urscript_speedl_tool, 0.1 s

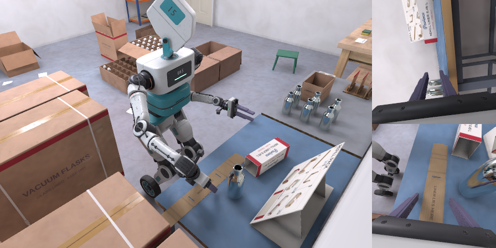R 72 942 755, 36 86 35, 70 0 -71, 100. L 387 925 1254, 74 0 -67, 0 100 0, 36. Base. Camera 968, -1 61 79, 100 2 0

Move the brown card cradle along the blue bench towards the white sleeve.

speedl(in_tool([-0.015, 0.002, 0.038, 0.00, 0.00, 0.00]), a=5) # right
rq_move(56) # right
speedl(in_tool([0.000, 0.000, 0.000, 0.00, 0.00, 0.00]), a=5) # left
rq_move(183) # left
set_base([0.000, 0.000, 0.00])
